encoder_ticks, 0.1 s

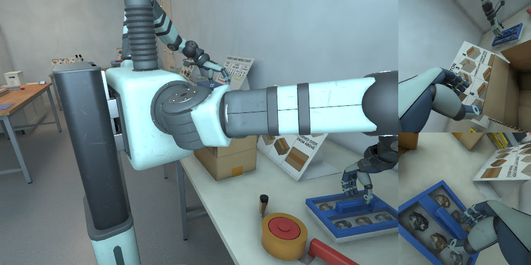R joints 110 56 55 85 55 -27 -128, 490 -337 863, -8 -24 -97, 30 92 -25, 44, tips 12 11 104, 18 68 105, 3 68 105, -10 68 103. L joints 170 13 -32 124 -48 -23 -55, 429 236 1081, 13 -17 -98, -65 73 -21, 40, tips 13 -13 105, 18 -65 105, 3 -65 105, -10 -66 102. Torso joints 704. Base. Camera -119 -605 1282, 43 82 -38, 88 -48 -5
3298,2685,2675,3012,2673,1736,591,44,12,11,104,18,68,105,3,68,105,-10,68,103,3982,2200,1687,3456,1499,1782,1425,40,13,-13,105,18,-65,105,3,-65,105,-10,-66,102,704,0,0,2048

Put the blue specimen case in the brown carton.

3284,2684,2667,3010,2652,1741,590,44,13,11,105,18,69,105,4,68,105,-10,69,103,3984,2199,1686,3457,1499,1781,1424,40,13,-13,105,18,-66,106,3,-66,104,-10,-66,102,704,0,0,2048
